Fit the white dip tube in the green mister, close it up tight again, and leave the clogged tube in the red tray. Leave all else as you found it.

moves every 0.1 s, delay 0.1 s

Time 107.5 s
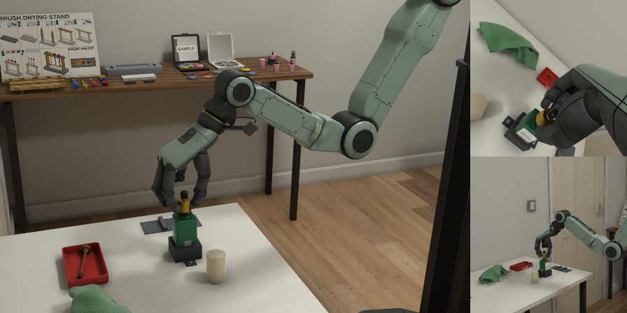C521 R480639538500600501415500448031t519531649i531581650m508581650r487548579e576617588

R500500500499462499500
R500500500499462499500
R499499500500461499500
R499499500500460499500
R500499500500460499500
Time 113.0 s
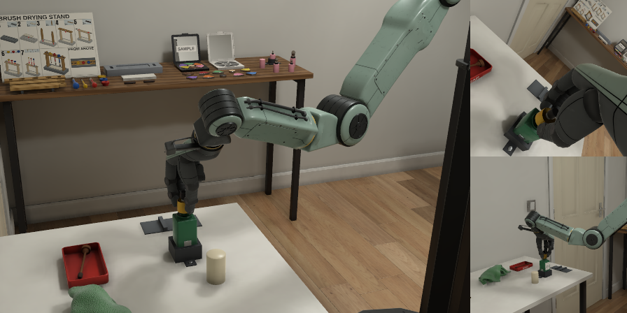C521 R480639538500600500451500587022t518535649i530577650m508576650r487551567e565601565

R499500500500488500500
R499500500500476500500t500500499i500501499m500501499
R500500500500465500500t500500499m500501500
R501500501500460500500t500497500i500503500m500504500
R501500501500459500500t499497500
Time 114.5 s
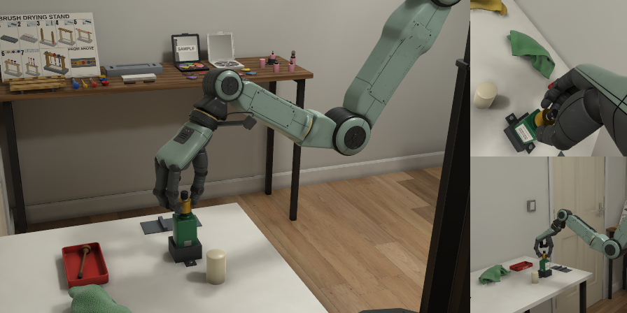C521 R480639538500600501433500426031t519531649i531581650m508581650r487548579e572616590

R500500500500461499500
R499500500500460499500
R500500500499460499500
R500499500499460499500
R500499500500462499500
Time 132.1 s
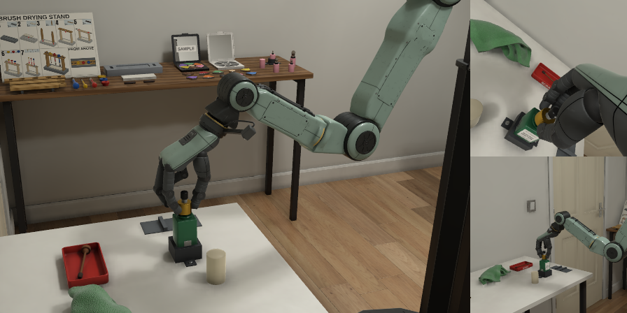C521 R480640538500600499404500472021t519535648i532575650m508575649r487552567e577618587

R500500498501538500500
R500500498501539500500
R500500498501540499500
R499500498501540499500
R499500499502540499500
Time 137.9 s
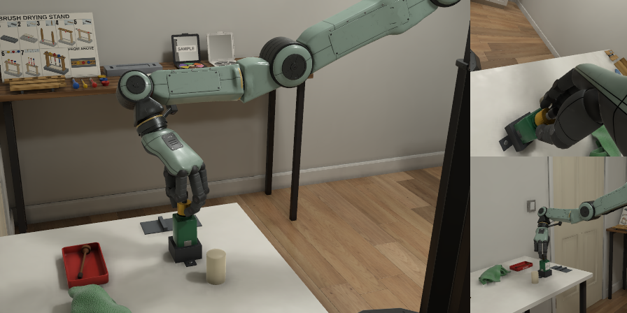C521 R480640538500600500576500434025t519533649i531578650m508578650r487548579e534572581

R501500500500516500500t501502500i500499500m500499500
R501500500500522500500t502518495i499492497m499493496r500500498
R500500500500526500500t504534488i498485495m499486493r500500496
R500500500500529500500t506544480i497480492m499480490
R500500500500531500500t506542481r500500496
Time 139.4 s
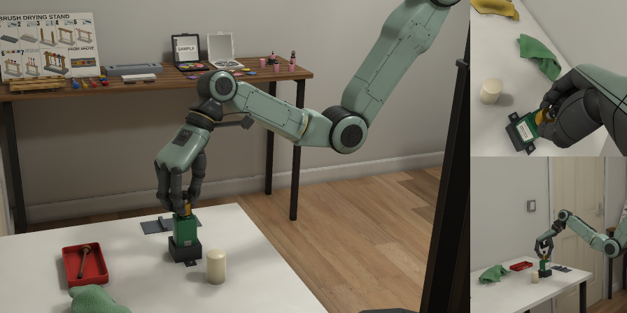C521 R480640538500600499431499427019t518536648i531575649m508575649r487551568e570615591

R500500499501532500500
R500500499501532500500
R500500499501532500500
R500500499501533500500
R499500499501533500500
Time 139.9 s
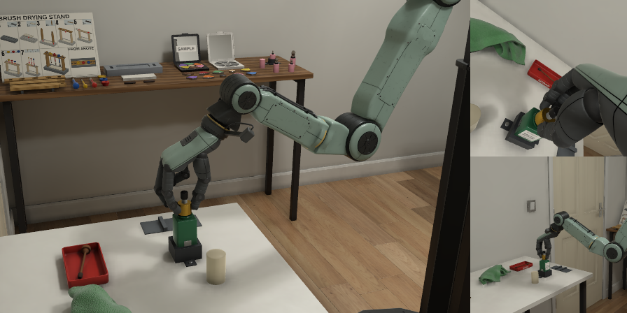C521 R480640538500600499402500480019t518537648i531575649m508575649r487551567e578618587

R499500499501532500500
R499500499501532500500
R499500499501532499500
R499500499501532499500
R499500499501532500500
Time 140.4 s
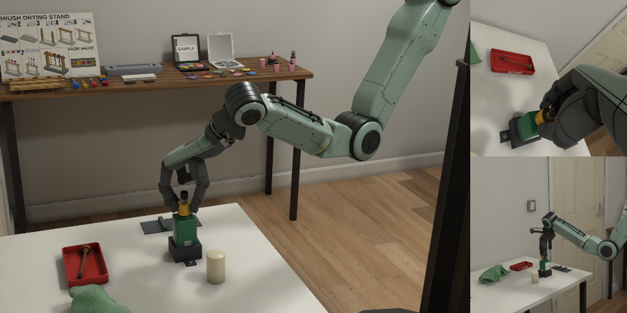C521 R480641538500600499408500540019t518536648i531575649m509575649r487551567e576615578

R499500500501532500500
R499500500501533499500
R499500500501533499500
R500499501501527499500t513540482i497481493
R501499501500514499500
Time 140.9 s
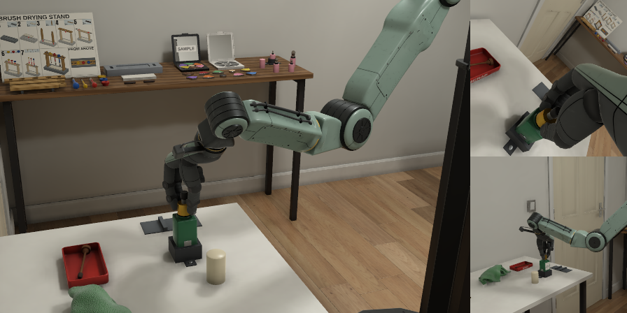C521 R480641537499600500447500585018t512537648i531573649m509576650r487551567e567604567

R500500500500491500500t517540483
hold
hold
R499500500
Rt516541482
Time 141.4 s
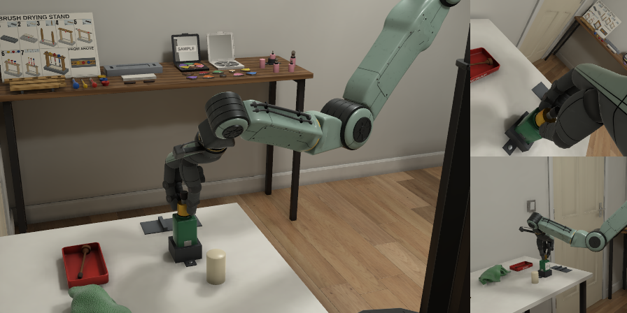C521 R480641537499600500443499582019t515537648i532573649m509576650r487551567e567604566

R499500500499502500500t508522494i497490497m499489496
R499500500499505500500t499500500i500499500m500499500
R499500500500505500500t500499500i500501500m500501500
R500500500500503500500
R500499500500502500500t502501500i500502500m500501500
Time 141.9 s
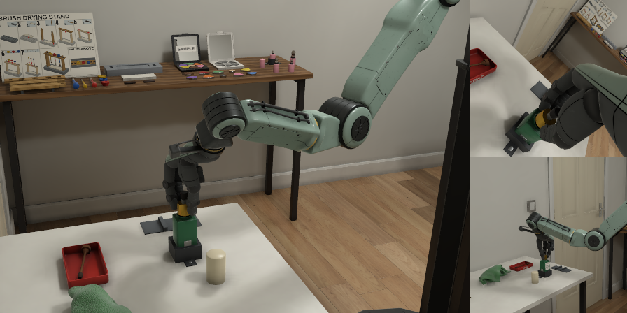C521 R479641538499600500447500585023t512534648i532574650m509577650r487551567e566603566

R500499500t502500500
R500494500500498500500t502496500i500505500m500504500r500500501
R500486500500494500500t505492500i499508500m500509499r500498506
R501481500500491500500t505490500i499511500m499511499r500497508
R501481501500491500500t504490500i499511500m499511500r500497508
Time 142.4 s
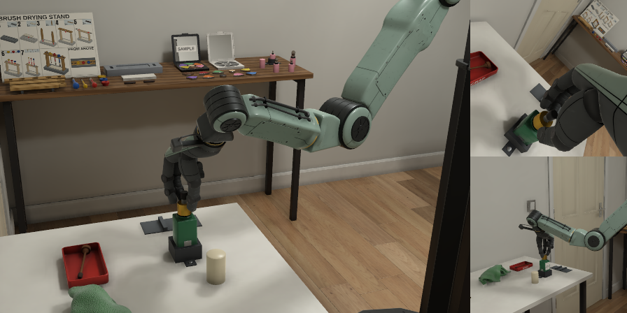C521 R479636537499600500443500582036t517528648i532582650m509584650r487550571e566603566

R501482500500493500500t501491500i499511500m499510500r500499506
R502482499500497501500t500491500i500511500m500510500r500500504
R508483496499500505500t500490500i500511500m500510500
R517485491497501509500t501491500i500510500m500509500r500500502
R523488489496501511500i500506500m500504500r500500501
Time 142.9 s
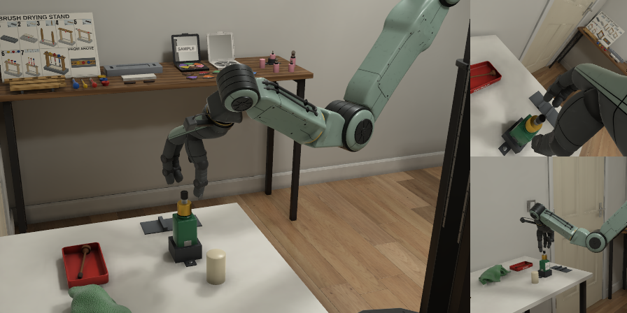C521 R482627536494600498437498578068t519513648i531600650m508601650r487548579e568604566

R522492490496501511500i500502500
R520497490495501511500
R518503491495501511500t500499500
R517508492495500510500
R516511493494499510500
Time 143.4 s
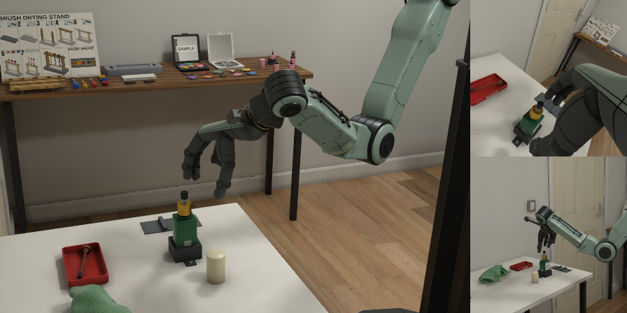C521 R492624530472596489439491579076t520509648i531604650m508604650r487548580e581613569

R515515493492499512500
R514519494491499513500
R515524494489498514500
R516530494486497516500
R517533494484495515500
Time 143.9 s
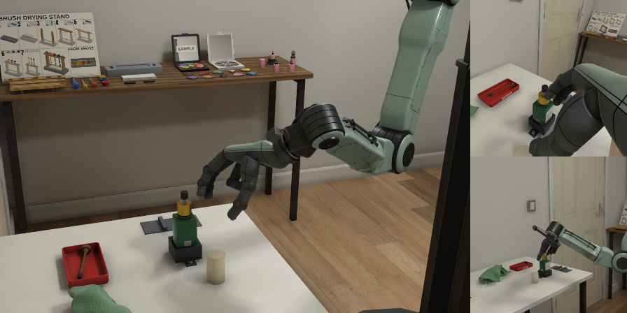C521 R500634526451583473439490579076t520509648i531604650m508604650r487548580e597623580

R517535495483494513500
R513532495485495511500
R507529494487495509500
R502525494490496506500
R498523495493497504500
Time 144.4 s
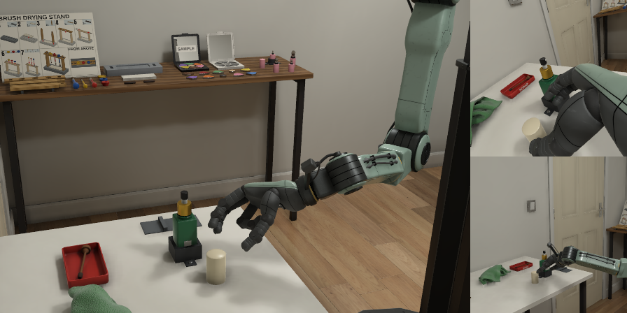C521 R506650522440560448433498575076t520509648i531604650m508604650r487548580e613630598

R497516496496498502500
R498507498
hold
R500500500500500500500
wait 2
R494507497t500504500i500496500m500497500
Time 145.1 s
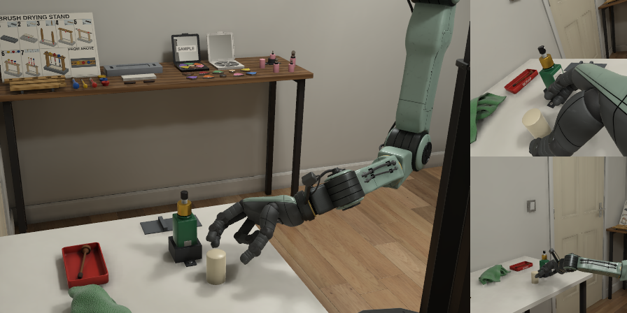C521 R505656520439555443432500573076t520509648i531604650m508604650r487548580e614630600

R488515492501499499500t500508500i500492500m500493500
R486518490t500511500i500490500m500490500
R488517490t500511500i500489500m500489500
R492514492t500510500i500489500m500489500
R495508495t500509500i500489500m500489500
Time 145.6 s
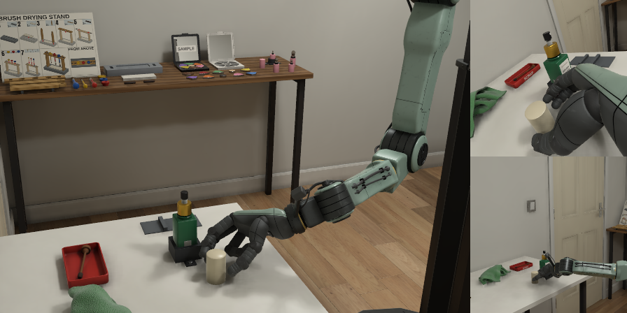C521 R499663516440556443431500572055t520519649i531593650m508593650r487548580e610629595

R497504498t500509500i500490500m500489500
Rt500509500m500490500
Rt500497500i500498500m500501500
Rt501514496i499494498m500494497r500500499
Rt502531490i498486496m499487494r500500496
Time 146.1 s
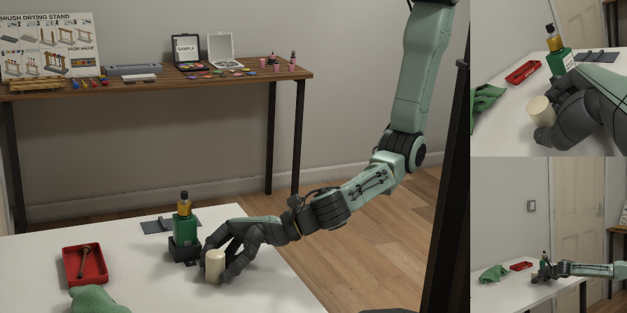C521 R498665514440556443431500572036t520526649i531581650m508582650r487548580e609629593

Rt504543484i497480493m499481492
Rt504540485m499481492r500500496
Rt504541485i497478493m499479492r500500497
Rr500500497
Rr500501497
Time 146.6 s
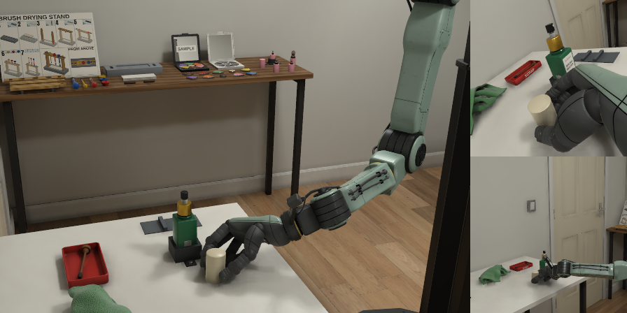C521 R498665515440556443431500572031t520530648i531580650m508581649r487548574e609629593

hold
Rt504541484r500501497
R500499500
R500494500r500501497
R500487500
R499477501500501500500
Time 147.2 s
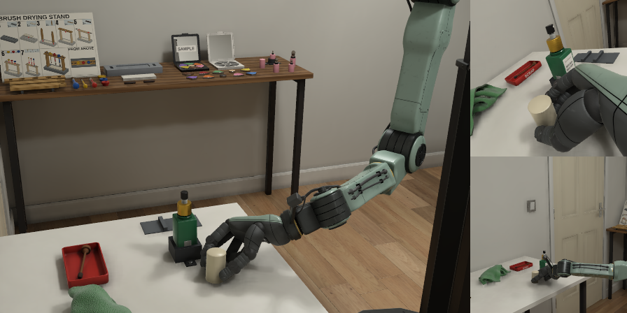C521 R498664515440556443431500572031t520530648i531580650m507580649r487550569e609629593

R498470503500503500500t503541484r500502499
R495467506500504500500
R492466510500506500500
R488460516500508500500
R486454520500510500500
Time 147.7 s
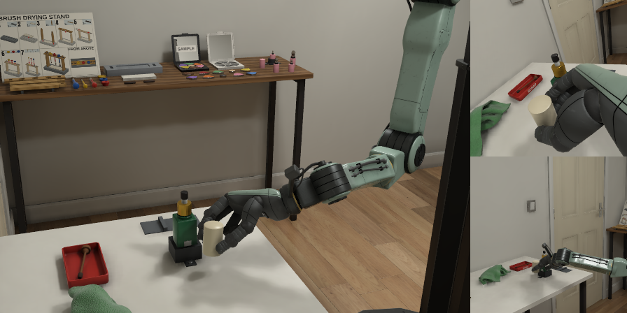C521 R496648517437557447436500577031t520530648i530580650m507580649r487552567e608628592

R486455520500510500500
R486459518500510501500
R487466517500509501500
R488471515500507500500
R489478514500506500500
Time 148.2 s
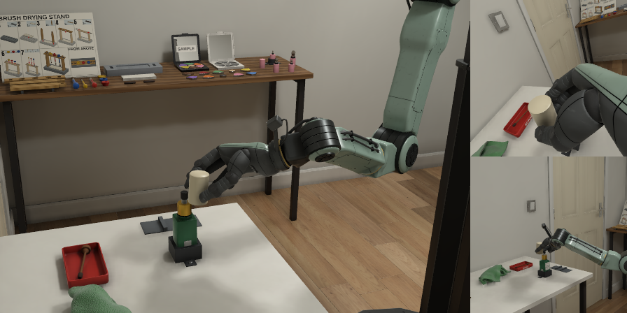C521 R488626528428556459450500587031t520530648i530580650m507580649r487552567e601626587

R489485514500505500500
R490496514500504501500
R490507513500503501500
R492514511500503500500
R495515508500503500500
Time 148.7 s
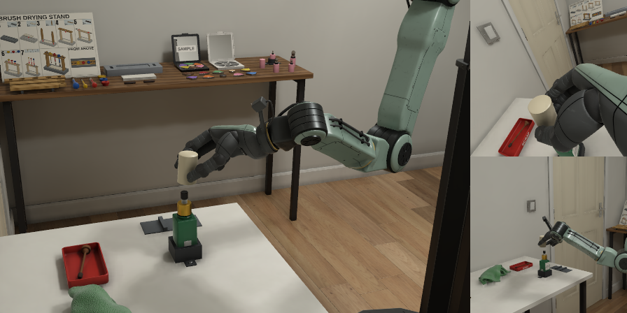C521 R482621536425556465457500591031t520530648i530580650m507580649r487552567e597625585

R498510504
R499504501
R500500500
hold
hold
hold
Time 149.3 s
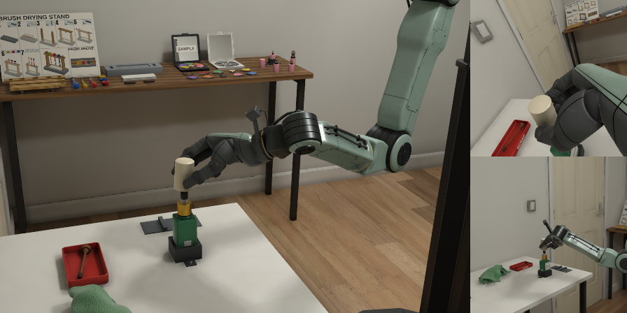C521 R481625538424556467460500592031t520530648i530580650m507580649r487552567e597625586

R500509500502500498500
R499519500503500496500
R499524500502500496500
R500525500502500496500
R500521500
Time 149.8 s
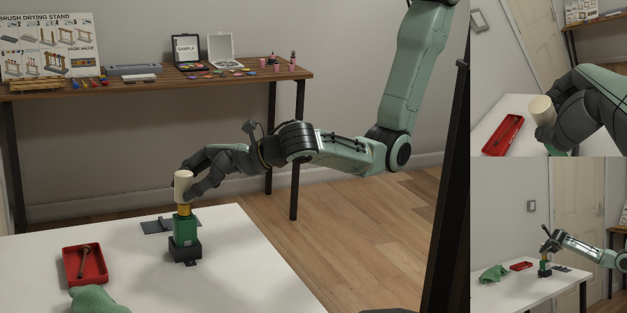C521 R480633538427561469460499592031t520530648i530580650m507580649r487552567e597625586

R500515500
R500512500
R500509500
R500505500
hold
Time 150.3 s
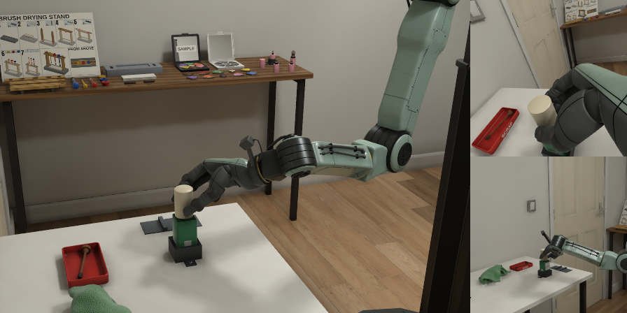C521 R480641538428562469460499592031t520530648i530580650m507581649r487552567e598625587

hold
R500500500
R500502500t502541484m500480492
R500505500
R500506500
R500508500
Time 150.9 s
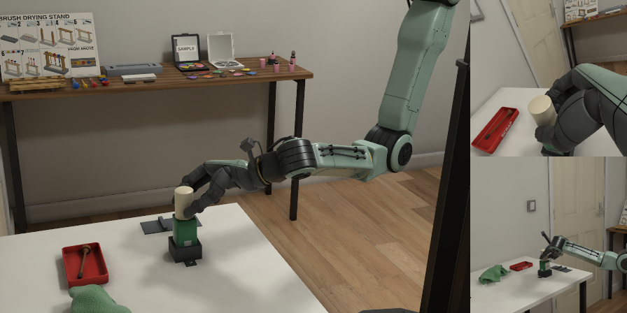C521 R480641538428562469460499592031t519530648i531580650m508581649r487552567e598626587

R500510500
R500512500
R500514500
R500516500t504541484
R499518500
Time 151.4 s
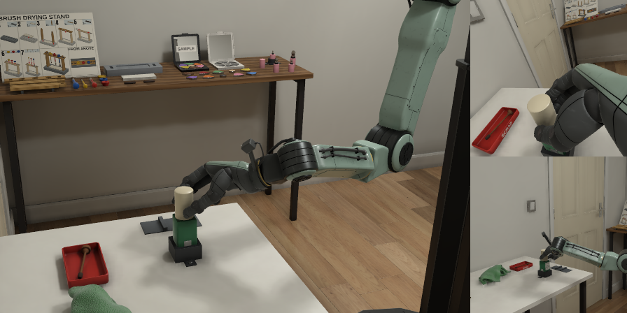C521 R481642538427561469460499592031t521530648i531580650m508581649r487552567e598626587

R499520500
R499521499
R498523499
R498525499
R497503498500500499500
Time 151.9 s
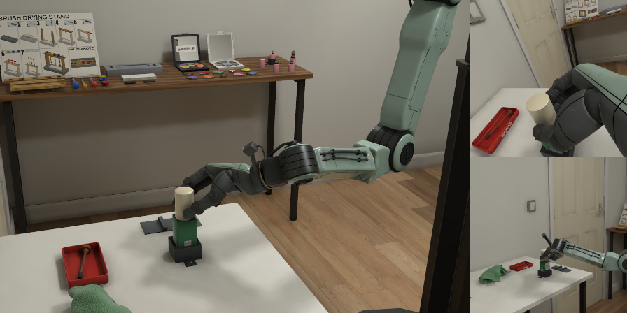C521 R481643538426560469459498591031t524530648i532580650m509581649r487552567e599626588

R497502499500500498500
hold
hold
R498504499
hold
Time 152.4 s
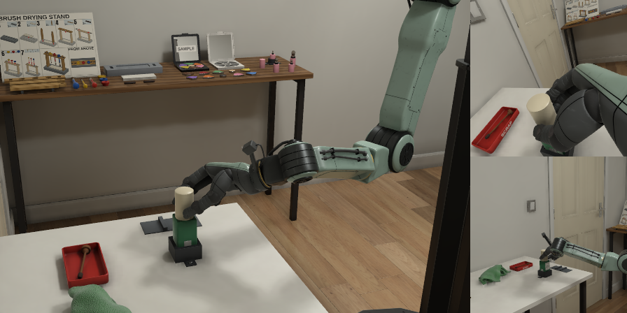C521 R481642538427561469459498591031t523530648i531580650m508581649r487552567e599626588

R498504499500500499500
R499502499500500498500
R499500499
R499499499
hold
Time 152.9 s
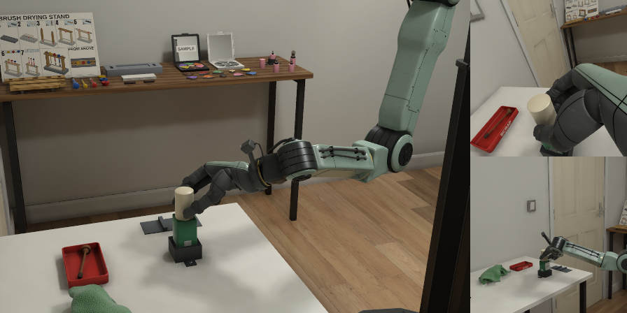C521 R481642538428562469460498591031t523530648i531580650m508581649r487552567e598626587

hold
R499500499499503500500t501527492i498485496m500486495
R499499499499505500500t500507499i500497499m500496499
R499500499500504500500t501500500i500501500m500501500
Rt501500500
